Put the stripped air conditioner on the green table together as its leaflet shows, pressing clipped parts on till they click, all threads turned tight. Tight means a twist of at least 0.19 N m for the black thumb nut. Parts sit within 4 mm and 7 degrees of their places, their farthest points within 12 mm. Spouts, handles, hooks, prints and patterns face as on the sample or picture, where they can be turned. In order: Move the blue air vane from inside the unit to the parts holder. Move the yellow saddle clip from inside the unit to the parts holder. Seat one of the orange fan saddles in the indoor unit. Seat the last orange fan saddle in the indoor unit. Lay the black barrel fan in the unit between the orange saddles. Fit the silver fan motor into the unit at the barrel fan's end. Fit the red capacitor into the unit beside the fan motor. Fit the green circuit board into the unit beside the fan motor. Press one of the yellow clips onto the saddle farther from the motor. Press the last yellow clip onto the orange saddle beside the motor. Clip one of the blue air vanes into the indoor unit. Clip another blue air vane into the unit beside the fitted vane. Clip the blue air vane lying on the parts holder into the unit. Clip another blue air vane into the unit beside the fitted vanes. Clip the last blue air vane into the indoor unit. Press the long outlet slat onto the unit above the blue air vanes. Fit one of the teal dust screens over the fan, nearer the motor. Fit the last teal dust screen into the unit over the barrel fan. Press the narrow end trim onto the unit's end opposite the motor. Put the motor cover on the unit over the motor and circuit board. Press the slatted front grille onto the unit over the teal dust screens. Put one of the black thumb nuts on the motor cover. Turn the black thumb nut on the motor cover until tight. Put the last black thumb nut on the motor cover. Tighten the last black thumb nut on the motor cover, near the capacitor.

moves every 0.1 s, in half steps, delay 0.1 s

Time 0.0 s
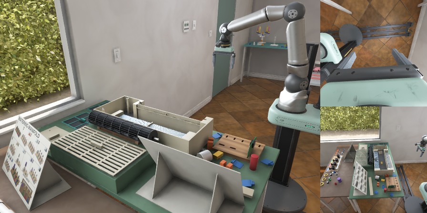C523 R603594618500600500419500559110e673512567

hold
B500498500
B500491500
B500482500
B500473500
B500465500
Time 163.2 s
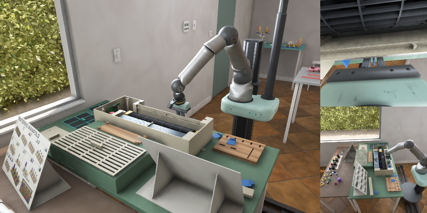C523 R530655554510598515419499559016e590536559

R502438498500500500503
R516430491504500496500e536474507
R535432481510502492509
R555442464516500489500
R572452455521500485522
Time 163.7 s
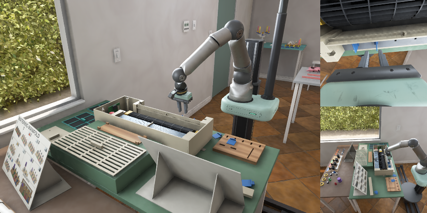C523 R536638551513597520420499559028e600529561

R580464449525500481500
R584474447527500481514
R586486445527500481500
R588494445527500479500
R588496445527500479500
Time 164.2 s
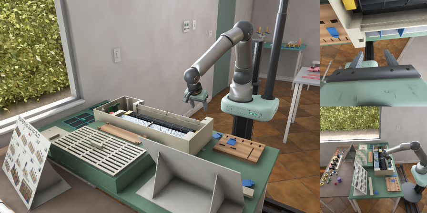C523 R559630536529586542419499559064e608534551

R586500443525500479500e520540449
R580518447525502479500
R574542453525502481500
R564562460523500483500
R555574466521500483500
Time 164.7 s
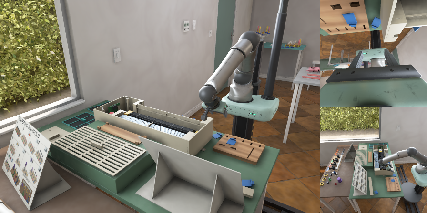C523 R581636522544566561419499559064e610549535

R547580470521500485500
R541576473519500487500
R535560479512500488500
R525544485508502492500
R512524492506502496500
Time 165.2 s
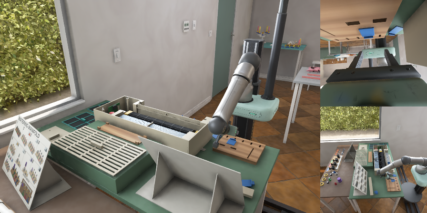C523 R593655514551549571419500559064e608569524

R504510496502500498500
R502502498
hold
hold
hold
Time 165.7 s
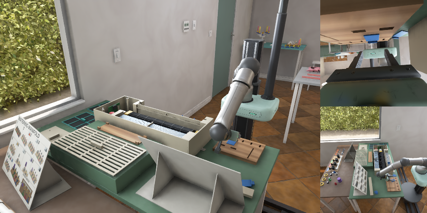C523 R594657513552547571419500559064e608571524

hold
hold
hold
R500500502
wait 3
R500510500
R502522502
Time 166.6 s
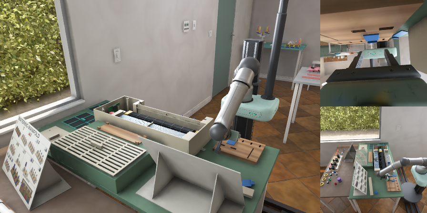C523 R594658514552547571419500559064e608571524

R502534502500502500500e502524490
R502542500
R500536500
R500522500
R500510500
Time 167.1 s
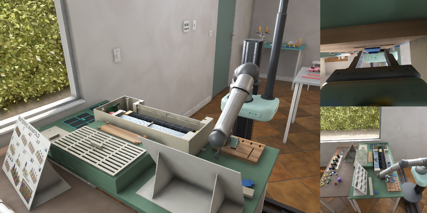C523 R594667514553547571420500560064e607578521

R500504500
hold
R500500500500500500460
R500500500500500500460
R500500500500500500460
R500500500500500500490
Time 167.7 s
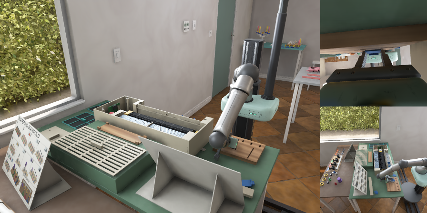C523 R594667514553547571420500560040e607578521

R500500500500500500490
R500500500500500500490
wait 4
R500488500
R502474500498498498500
R508460498486496495500
R516454497472492489500
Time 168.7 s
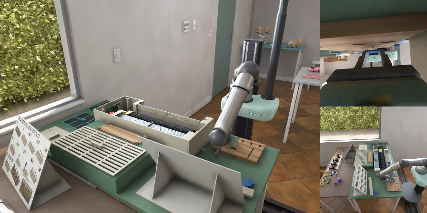C523 R595662514552549570419504558040e608572523

R524466495457488484500
R530484491447484480500
R534490489445482480500
R532494489445480482500
R530496489443478484500
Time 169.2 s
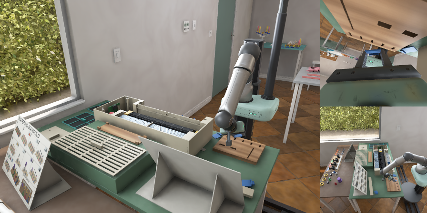C523 R603657511553569549415542533040e609551534

R530498489443478484500e500444544
R530500489442476488500
R530500489442474492500
R530498489442474494500
R530500489442474496500
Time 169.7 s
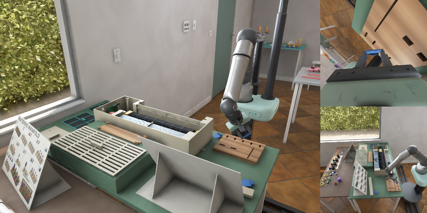C523 R612657508553583518419556483040e608537547

R530500489444472498500
R530500489444470502500
R530504487444470506500
R530506489444472508500
R530508489446472508500e469490533
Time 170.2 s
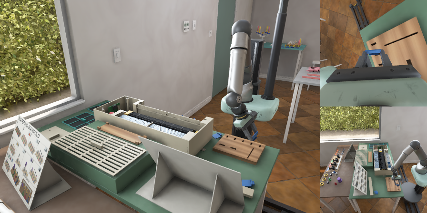C523 R621658505550586486429531437040e604530558

R528510489448474510500
R522508491458480508500
R514506495470484505500
R510504496484490503500
R504500498492496502500
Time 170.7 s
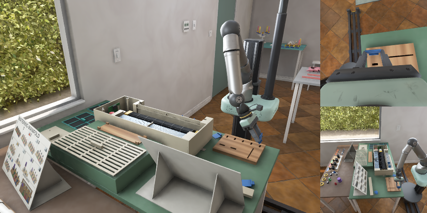C523 R626660503548581466440502420040e592532564

R502500500
hold
hold
hold
hold
R502510502498500500500
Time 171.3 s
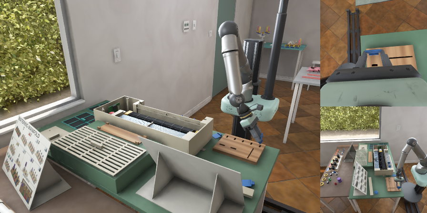C523 R626660503548580465441500419040e591532564

R504520502498498498500
R502522500
R500522500
R498518500
R500514500
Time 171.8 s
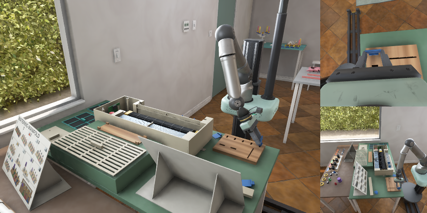C523 R627665503549580465442500419040e585538562

R500508500
R500504500
hold
hold
R500500500
hold
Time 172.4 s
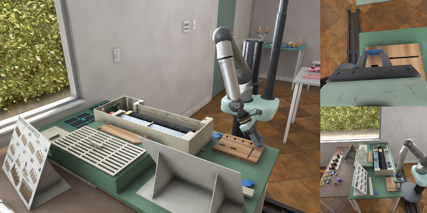C523 R627666503549579464442500419040e583539562

hold
hold
R500500500500500500513
hold
hold
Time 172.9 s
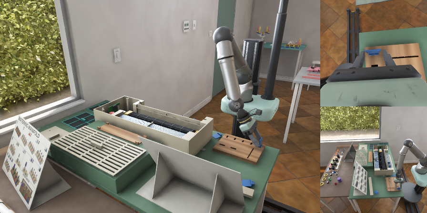C523 R627666503549580465442500419053e584538562

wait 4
R500488500
R500474500
R500456502
R500440500502502500500
R500438500510514500500
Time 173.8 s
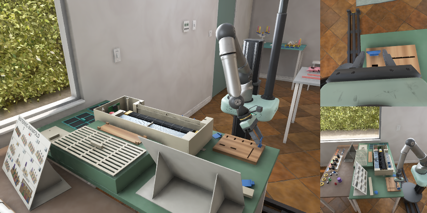C523 R626659503549580465441500419053e593530566

R500448500522526499500
R500468500534536499500
R500484500540544499500
R500490500542548500500
R500494500542550502496
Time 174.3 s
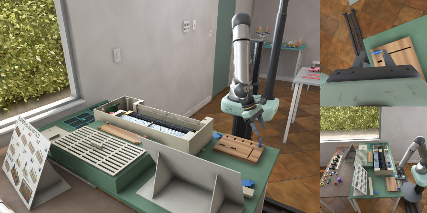C523 R627648504540588474420520444053e613521568

R502498500542550504500
R502502500540550505494
R502506500536552507500
R502506500534554511486
R502506500534554513500
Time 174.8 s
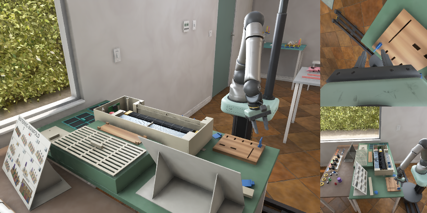C523 R627648504527596492404527498030e626522563

R502506498531554515497
R502508498529554517500
R502508500525550517500
R502506500519540515500
R502504500514530511500e531512483
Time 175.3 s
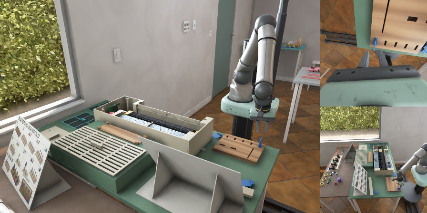C523 R627650503513599510413506549026e638526556

R500502500508518506500
R500502500504508502500
hold
hold
hold
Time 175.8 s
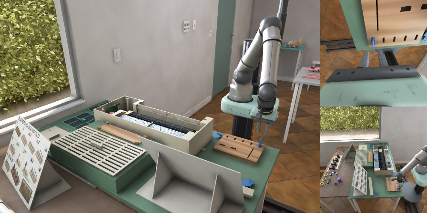C523 R628651504510598514419500559026e640527554

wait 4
R502500500
hold
hold
hold
R500510498
R498522500500500498500
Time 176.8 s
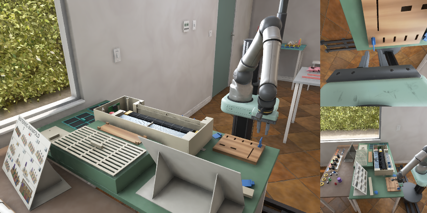C523 R628651503510599514419500559026e641527554

R498538500
R500552500498500498500
R502556498
R500550500
R500536500
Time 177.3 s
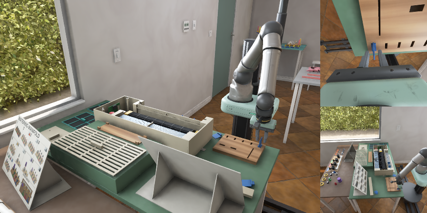C523 R628665503512598513419502559026e639534546

R500522500
R500510500
hold
R500500500
R500500500500500500474
hold
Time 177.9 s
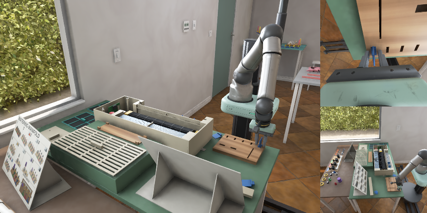C523 R628668503512598513419502559026e638535544

hold
hold
hold
hold
R500488500
R500472500
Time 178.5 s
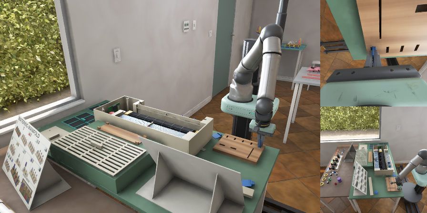C523 R628667503512598513419502559003e639535544

R496450504
R486434507
R463428521
R439432532
R429434537
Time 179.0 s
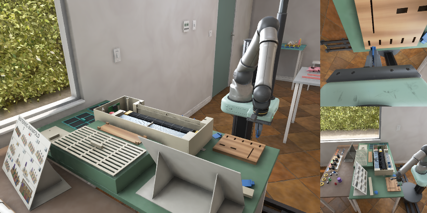C523 R620649508512598513419502559003e636525557

R426436539e480470551
R424440541
R420446543
R414456547
R412468549
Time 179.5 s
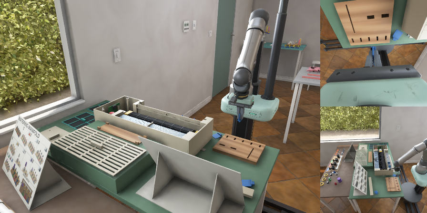C523 R598634520512598513419502559003e629518570

R410484549502500502500
R408496549
R408500549
R406500551
R406500549
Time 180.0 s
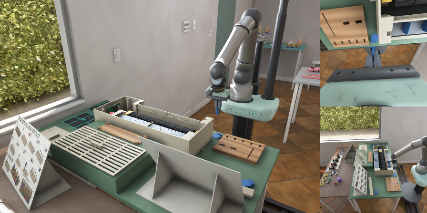C523 R572631534511598514419501559003e620518572

R406500549e466512487
R406500551
R408502551
R406508551
R406512549
